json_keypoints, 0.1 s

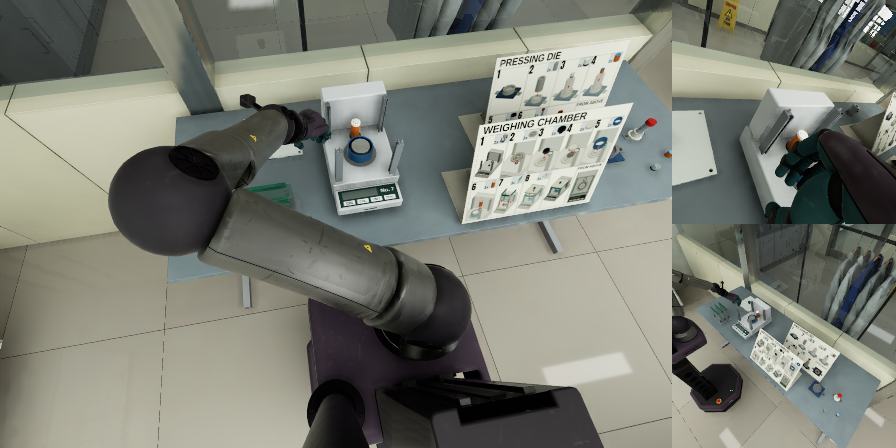R 559 138 202, 16 6 -99, 70 -71 8, 27, tips 15 26 124, 21 69 125, 4 66 125, -12 67 122, -28 68 109. Base. Camera 2 146 845, 42 -7 -90, -16 -99 0
{"arm": {"points": [539.4, 131.5, 320.6, 542.3, 154.7, 200.6, 575.1, 121.9, 204.1], "thumb": [15.1, 26.1, 124.5], "index": [21.0, 68.7, 125.4], "middle": [4.3, 66.5, 125.2], "ring": [-12.5, 66.9, 121.8], "little": [-27.6, 68.4, 109.4]}, "base": [0.0, 0.0, 0.000]}

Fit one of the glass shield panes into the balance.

{"arm": {"points": [531.5, 148.8, 321.2, 528.6, 167.6, 200.5, 566.7, 142.9, 204.4], "thumb": [15.1, 25.1, 124.5], "index": [21.0, 67.0, 125.3], "middle": [4.2, 65.0, 125.2], "ring": [-12.5, 65.0, 121.7], "little": [-27.5, 67.8, 109.5]}, "base": [0.1, -0.2, 0.000]}
